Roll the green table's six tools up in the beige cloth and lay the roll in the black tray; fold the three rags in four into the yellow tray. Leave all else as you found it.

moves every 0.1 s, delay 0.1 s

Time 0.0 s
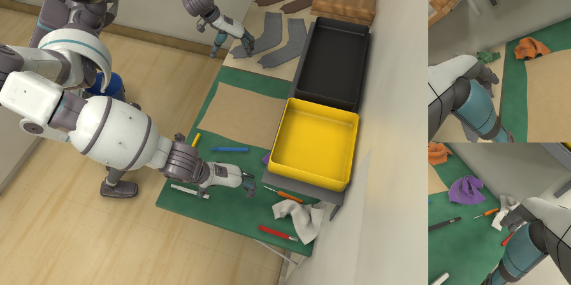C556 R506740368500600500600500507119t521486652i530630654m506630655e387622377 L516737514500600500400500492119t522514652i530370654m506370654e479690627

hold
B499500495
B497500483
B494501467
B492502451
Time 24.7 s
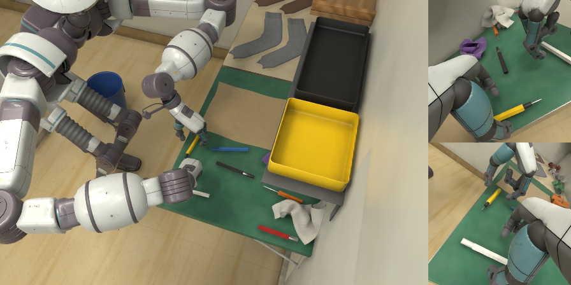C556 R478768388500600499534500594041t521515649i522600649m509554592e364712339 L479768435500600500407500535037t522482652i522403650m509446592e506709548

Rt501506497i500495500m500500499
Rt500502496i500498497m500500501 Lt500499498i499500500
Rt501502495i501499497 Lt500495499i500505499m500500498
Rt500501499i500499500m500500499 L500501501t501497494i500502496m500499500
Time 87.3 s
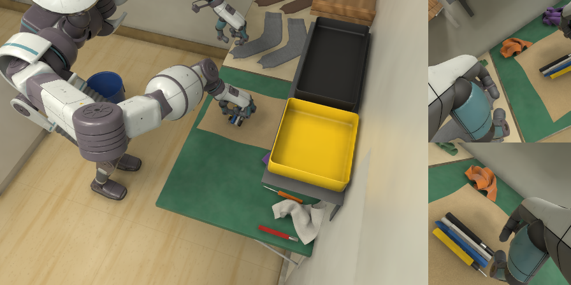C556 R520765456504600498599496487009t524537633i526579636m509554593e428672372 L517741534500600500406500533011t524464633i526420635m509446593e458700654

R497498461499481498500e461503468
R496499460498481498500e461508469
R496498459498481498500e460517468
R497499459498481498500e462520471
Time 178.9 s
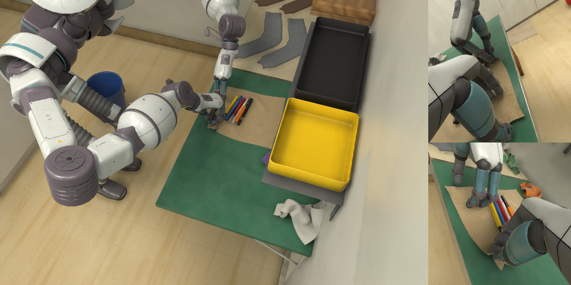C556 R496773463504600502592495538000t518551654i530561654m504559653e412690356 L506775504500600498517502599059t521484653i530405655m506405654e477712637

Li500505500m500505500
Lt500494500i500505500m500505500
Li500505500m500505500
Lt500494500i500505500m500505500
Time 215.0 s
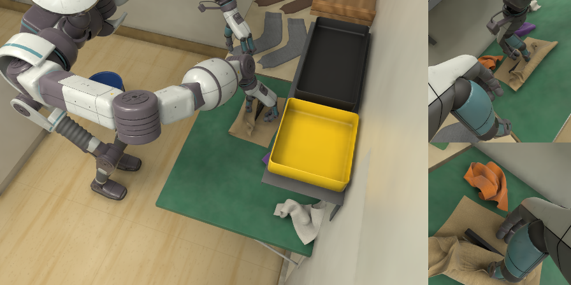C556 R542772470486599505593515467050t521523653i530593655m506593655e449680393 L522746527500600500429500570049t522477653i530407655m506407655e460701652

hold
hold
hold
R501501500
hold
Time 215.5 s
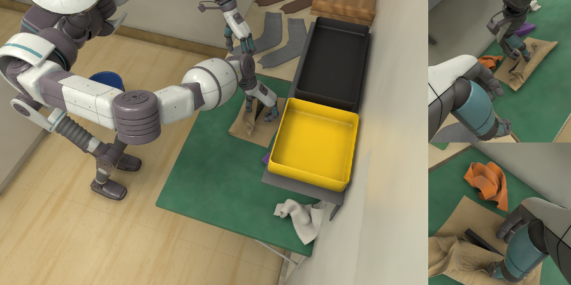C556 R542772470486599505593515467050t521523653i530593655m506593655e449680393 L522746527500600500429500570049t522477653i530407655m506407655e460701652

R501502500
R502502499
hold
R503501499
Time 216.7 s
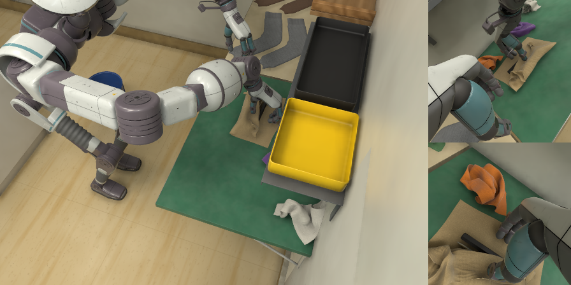C556 R547772468486599505593515467052t521521654i530593655m506593655e451682395 L522746527500600500429500570049t522477653i530407655m506407655e461701652

R509503496
R508501497
R508501497
R508501497
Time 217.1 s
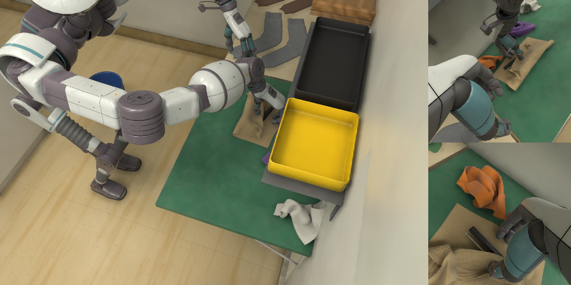C556 R550773467487599505593514467048t522525653i530592655m506593655e452684396 L522746527500600500429500570049t522477653i530407655m506407655e461701652

R507501497t500500501
R507502497
R507502497t500499501i501502500
R507502498i501503500
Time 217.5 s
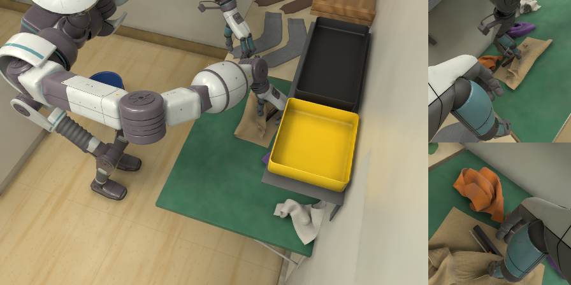C556 R553773466487599505593514467047t522524653i529590654m506593654e452685396 L522746527500600500429500570049t522477653i530407655m506407655e460701652

R506502498i501504500
R506502498i500505500
R505502498t500500499
R504501499i500505501m500502500
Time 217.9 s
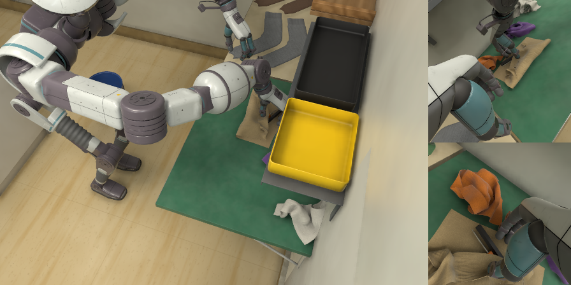C556 R555773465487599505593514467048t521523654i530591654m506592654e453686397 L522746527500600500429500570049t522477653i530407655m506407655e460701652

Rt500499499i500505501
Rt500499500i500505501m500503500
R501502500
Ri500506501
Rm500501501
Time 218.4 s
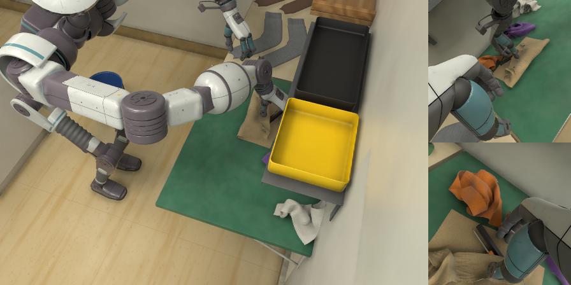C556 R556773465487599505593514467050t521522653i530592654m506594654e453686397 L522746527500600500429500570049t522477653i530407655m506407655e460701652

Rt500499500i500507501m500501501
R501501500501500502500i500507501
R502501500502500504500
R502500500502500506500t500499500i500508500m500502500
R502498501503500509500t500500501i500507500
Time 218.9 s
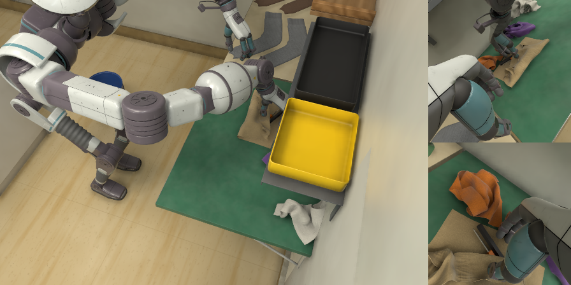C556 R556772465483598506593518467053t521522653i530595655m506595655e454687398 L522746527500600500429500570049t522477653i530407655m506407655e461701652

R502498502503500509500t500498500i500508500m500503500
R502498502503500508500t500499500m500501500
R500498503502499505500t500496500i500508501m500502500
R499499504t500499500i501505501m500500499
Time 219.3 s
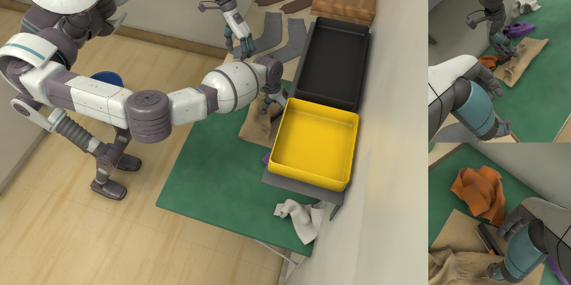C556 R556771466473596510590529468058t521520653i529600655m506597655e455689400 L522746527500600500429500570049t522477653i530407655m506407655e461701652

R498499506500498501500t500496500i501507500m500503500
R497500507500497500500t500498500i501504500m500501500
R496500507500496500500t500495500i501506499m500505500
R495500506500497500500t500498500i501502499m500502500
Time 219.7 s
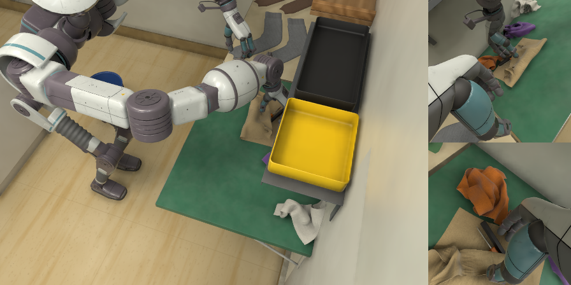C556 R555771468472596509591529471065t521517653i530605655m506599655e456688400 L522746527500600500429500570049t522477653i530407655m506407655e461701652

R494500506t500495500i501504499m500505500e500496501
R493500506t500498500i501501500m500501500e500495501
R491500506500500500500t500495500i500504500m500504500e499496499
R490501506499501499500t500499500i500498500m500501500e497495497
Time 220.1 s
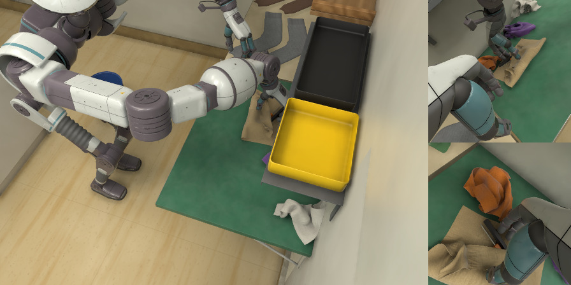C556 R552771470472596509592529472073t521513653i531609654m506603655e455687400 L522746527500600500429500570049t522477653i530407655m506407655e460700652

R489500506t500496500i499499500m500504500
R488500506500501499500t501499500i499496500m500501500
R488499505500502499500t501495500i500501500m500505500
R488500505500502499500t500499500i500499500m500501500
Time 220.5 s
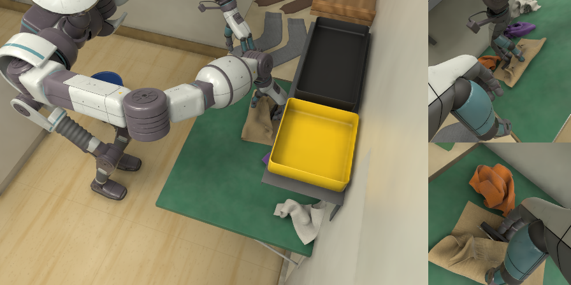C556 R547771473474596509592527470076t521510653i530607654m506606654e454685398 L522746527500600500429500570049t522477653i530407655m506407655e461701652

R490500505499502499500t500496500i500503500m500504500
R492500504t500499500i500500501m501500500
R493500504500501499500t500496500i500503500m500503500
R495500502t500495500i500504500m500504500
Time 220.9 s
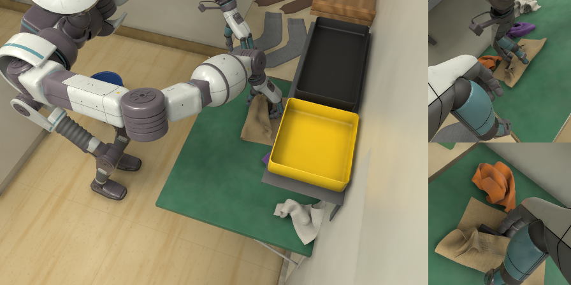C556 R544771475476597508591525468081t521507653i530609655m506609654e453684397 L522746527500600500429500570049t522477653i530407655m506407655e460701652

R497500501
Rm500503500
hold
hold
R498500501
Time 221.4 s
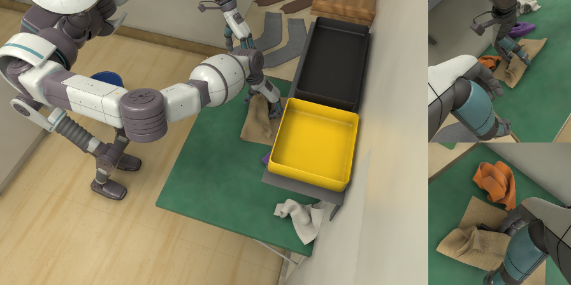C556 R543771475476597509591525468090t521503653i530613654m506613654e453684397 L522746527500600500429500570049t522477653i530407655m506407655e460701652

R497500501
R496500501e499496501
R495500501
R494500501
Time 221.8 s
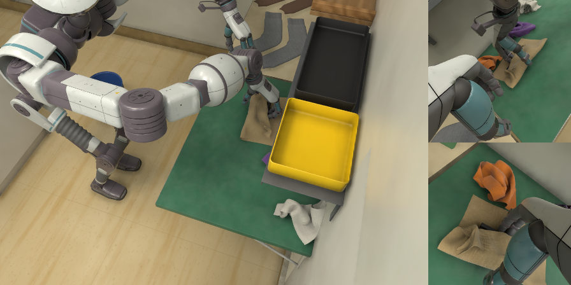C556 R541771475477597509591525468090t521503653i530613654m506614654e452682397 L522746527500600500429500570049t522477653i530407655m506407655e460700652

R493500501
R493500501
R493500501m500499500
R493500502
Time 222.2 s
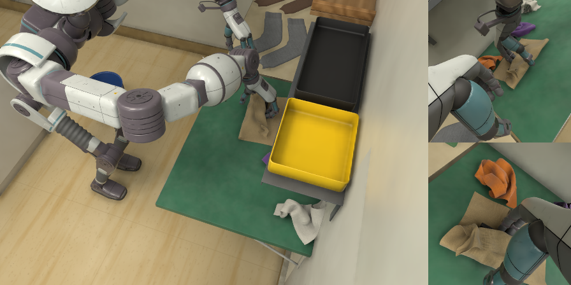C556 R538771476477597509591525468090t521503653i530613654m506614654e451682396 L522746527500600500429500570049t522477653i530407655m506407655e460700652

R493500502
R493500501
R493500501
R492500502
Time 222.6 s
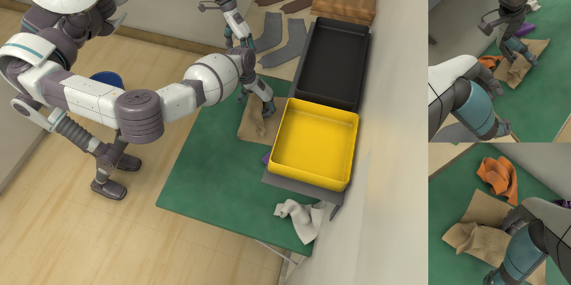C556 R536771476477597509591525468090t521502653i530613654m506614654e451682394 L522746527500600500429500570049t522477653i530407655m506407655e460700652

R492500502
R493500501
R493500501m500499500e498495499
R493500502
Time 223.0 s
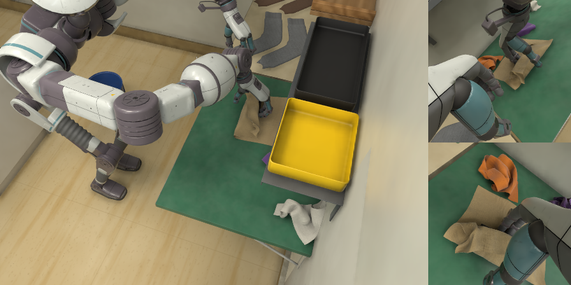C556 R532771477477597509591525468090t521502653i530613654m506614654e450681393 L522746527500600500429500570049t522477653i530407655m506407655e460700652

R494499502
R494501501
R495500501
R495500501
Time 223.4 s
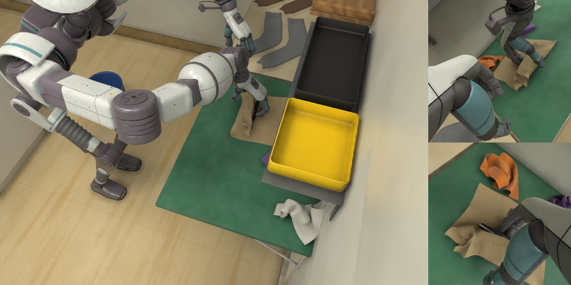C556 R530771477477597509591525468090t521502653i530613654m506613654e449680393 L522746527500600500429500570049t522477653i530407655m506407655e460700652

R496500501
hold
hold
hold
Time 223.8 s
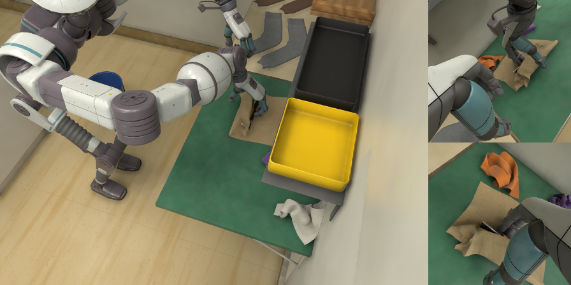C556 R529771478477597509591525468090t521502653i530613654m506613654e449680393 L522746527500600500429500570049t522477653i530407655m506407655e460700652

hold
hold
hold
hold
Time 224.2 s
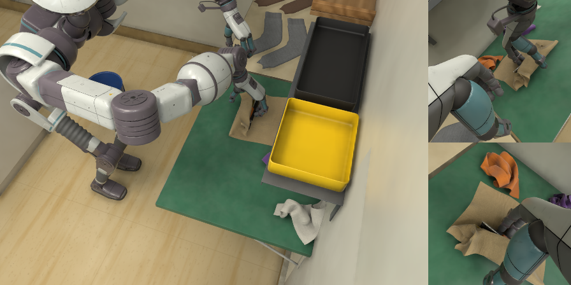C556 R529771478477597509591525468090t521502653i530613654m506613654e449680393 L522746527500600500429500570049t522477653i530407655m506407655e460700652

hold
hold
R498500500
R496500500
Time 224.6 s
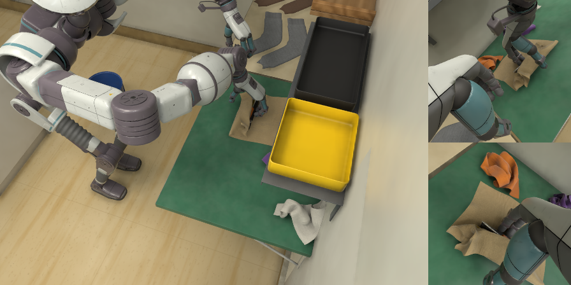C556 R529771478476597509591525468090t521502653i530613654m506613654e449680392 L522746527500600500429500570049t522477653i530407655m506407655e460700652

R495500500
R495500500
R494500500
R494500500
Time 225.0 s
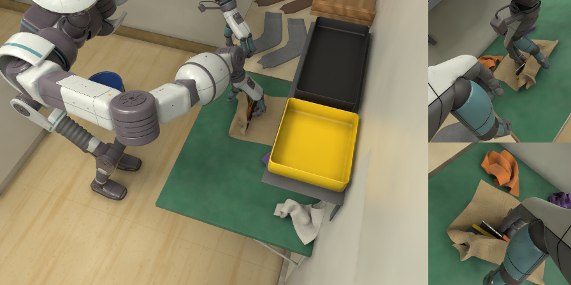C556 R527771478477597509591525468090t521502653i530613654m506613654e448680391 L522746527500600500429500570049t522477653i530407655m506407655e460700652

R493500501
R493500501
R494500501
R495500500
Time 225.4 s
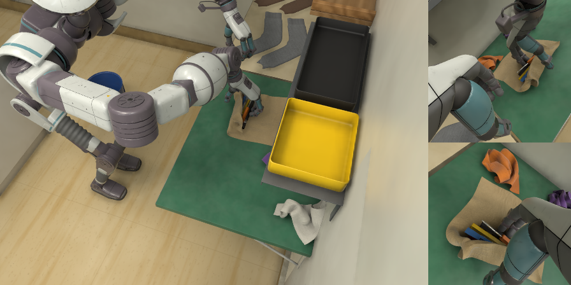C556 R524771478477597509591525468090t521502653i530613654m506613654e447680390 L522746527500600500429500570049t522477653i530407655m506407655e460700652

R495500501e499497500
R495500501e499497500
Re499497500
hold
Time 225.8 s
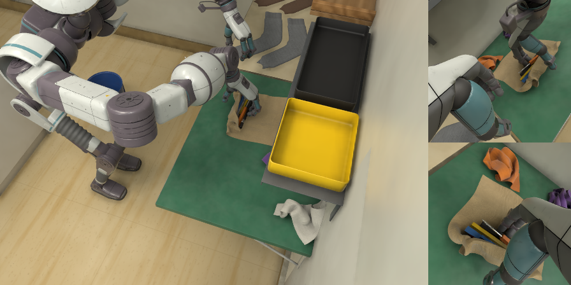C556 R522771478477597509591525468090t521502653i530613654m506613654e447678390 L522746527500600500429500570049t522477653i530407655m506407655e461701652

hold
hold
hold
Lt499504501i499494501m500505498
Lt500515502i497482502m501521485
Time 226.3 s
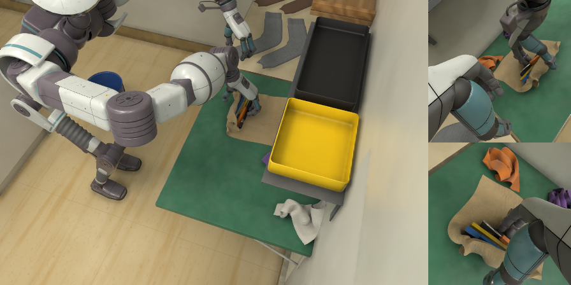C556 R522771478476597509591525468090t521502653i530613654m506613654e447678390 L522746527500600500429500570050t521477653i530406655m506408654e461701652

Lt500524502i494475501m502537461
Lt501528499i493471497m502532449
Lt500524497i494480496m502517456
Li497489497m501503480
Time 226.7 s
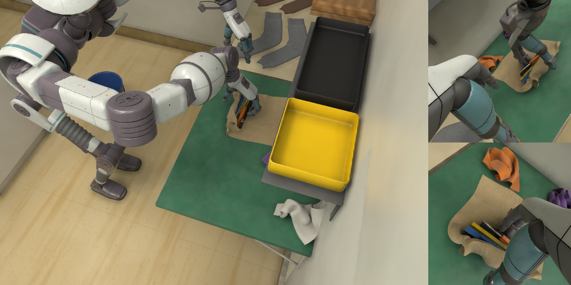C556 R522771478476597509591525468090t521502653i530613654m506613654e447678390 L522746527500600500429500570077t522507654i522374654m508445603e461701652

Lm501502492
Lm500500496
hold
Lt500497501i500503501
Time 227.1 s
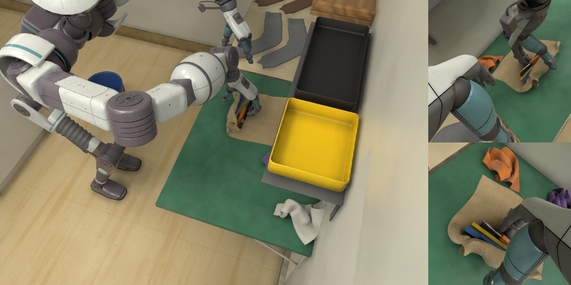C556 R522771478476597509591525468090t521502653i530613654m506613654e447678390 L522746527500600500429500570085t521514652i521371653m508446594e461701652

R501496499 L500500499500501500500i500502501m500500499
R502492499 L500501498500502500500t500495501i500504501
R504486499 L500502497500504500500i500503501
R504484499 L500502496500505500500i500501500
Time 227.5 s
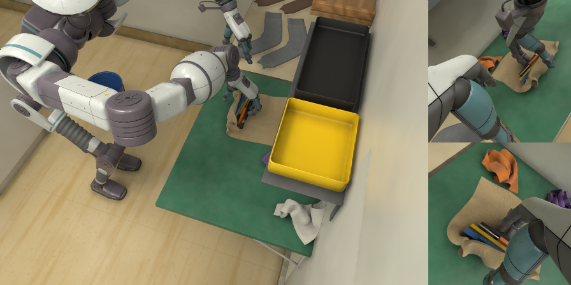C556 R523768478476597509591525468090t521502653i530613654m506613654e446677390 L522746526500600500431500573077t521509653i522377655m508446593e461701652

R504484499 L500503495500507500500t500497500i500501500
R502488499t500501500i500498500m500499500 L500504494500508500500t500495501i500503501
R500492498500499499500 L500504493500509500500t500483503i500513503m500500497
R498496497500498499500t500507501i500494501m500497500 L500504492500510500500t500498500i500498499m501500500
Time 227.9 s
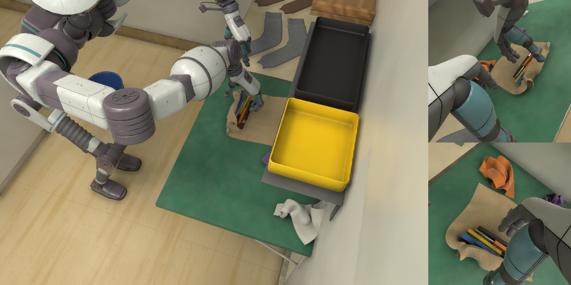C556 R524762477477597509592525468089t521503653i530612654m506612654e445675390 L522748524500600500440500580068t521503654i522383656m508446592e463702650

R495497496500496498500t500502500i500498500 L500505491500510500500t500499499i500498498m500500501
R492498494500495497500t500503500i500497500m500499500e491495490 L500506491500510500500i500496497
R490498492500493496500t500512500i500492500m500496500 L500505492500510500500t500499499
R488498491500492496500t500500499i500498500m500497500 L499504491500510500500t500496500i500504500
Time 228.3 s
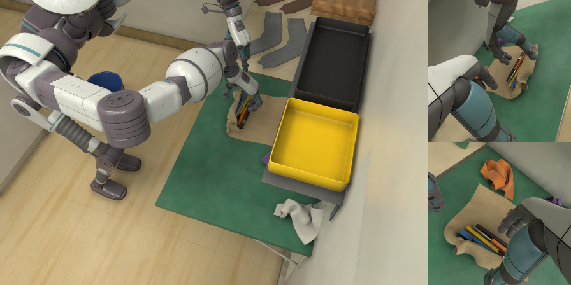C556 R521761475480598507595521475080t521508654i530607655m506610654e442674386 L522750520500600500452500588066t521501653i522383654m508446593e465701648

R485499490500490496500t500501500i500499500m500496500 L499505491500511500500t500495500i500506500
R485498488500489495500t500503500i500496500m500497500 L500505490500511500500t500495500i500507500
R483499487500488494500t501512500i500491500m500495500 L500505490500511500500t500495500
R482499487500488494500t500502500i500498500m500498500e476502475 L499505488500512500500t500495500i500505500
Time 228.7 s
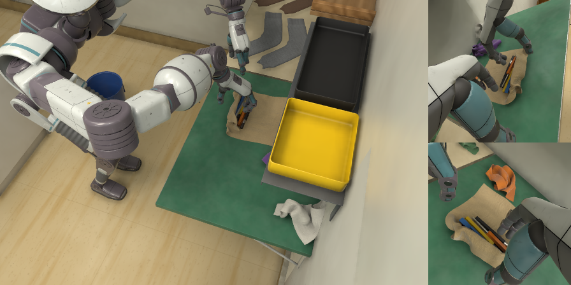C556 R515761470487599504599513490068t522514654i530601655m506605655e434675376 L522752516500600500467500594057t522495653i522390654m508446593e469703645

R482499487501488494500t500500499i500499500m500498500e475502476 L499505487500513500500t500495500i500504500e511499490
R482498486501488494500t499498500m500499500 L499506487500513500500t500496500i500505500
R482498485500487494500i500499500m500499500 L499505486500514500500t500496500i500504500
R482499486500487494500t500506500i500496500m500498500 L498506486500514501500t500496500i500505500m500500499
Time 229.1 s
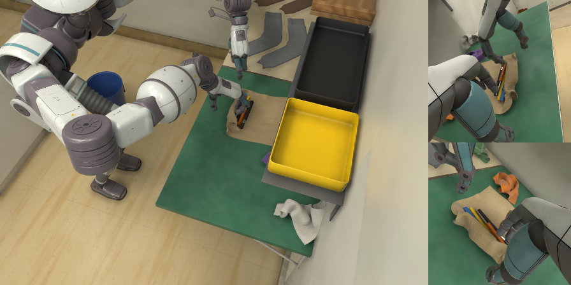C556 R508760465496600502600504508066t521515653i530600655m506603655e423676366 L521754511500600500486500599050t522490653i522395654m508446593e474703640

R483500487500488495500t500502500i500498500m500497500 L499506486500514500500t501484499i501516499m500500497
R484500488501489495500t500503500i500498500m500498500 L499507486500514500500t500498500i500503500m500500499
R486500489501490495500t501511499i500492499m500495499e475506483 L499507486500513500500t500498500i500502500m500500501
R487500489500491496500t500502500i500497500m500497500e477504485 L499507486500513500500t499500500i499498500
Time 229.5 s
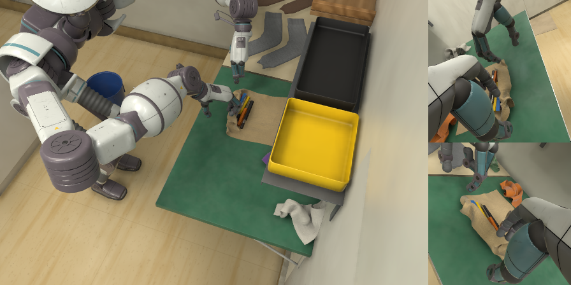C556 R502760460503600503597496525058t522520653i530597655m506600654e412680358 L521757505500600500506500600039t522484653i522402654m508446592e480705634

R489500491500492497500t500501500m500495500e480502488 L499506487500512500500t500494500i500507500m500500499
R491499493500494497500t500501500i500498500m500499500 L499506488500511500500t500486499i501515499m500500496e512501484
R493500495500496498500t499500500i500499500m500499500 L498507490500510500500t500499500i500501500m500500501
R496499497500497499500t500501500m500497500 L498505491500509500500t500499500i500500501m500500502
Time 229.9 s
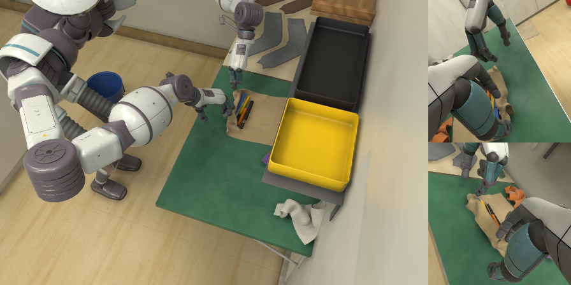C556 R498760457508600502594492534051t522523653i530593655m506597654e405680353 L520759500500600500522500598025t522474653i523412654m508446590e484706627

R498501499t500504500i500497500m500497500 L498507493500507500500t500501500i500500501
Rt500499500i500501500m500499500 L499507493500506500500t500492499i501510499m500500497
Rt500501500i500499500m499500500 L499507494500505500500t500500501i500501500m500499500
Rt500498500i500502500m500499500 L499507496500503500500t500498500i499500500m500500501
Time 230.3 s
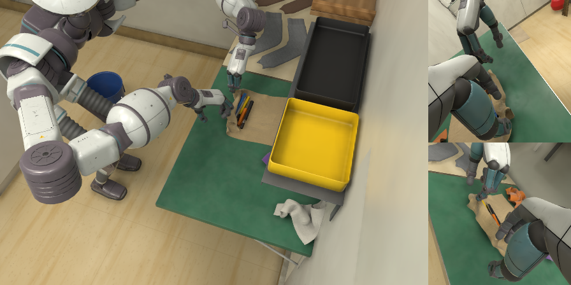C556 R497760456508600503593492535049t522524653i530592655m506595654e404681353 L520762497500600500531500595022t522473653i523415654m509446591e487708624

L499506498500502500500t500499500i500501500m500500501
L499505498500502500500t500494499i500507499m500500497
Lt500501500i500501500m500500501
Lt500500501i500497500m500500501
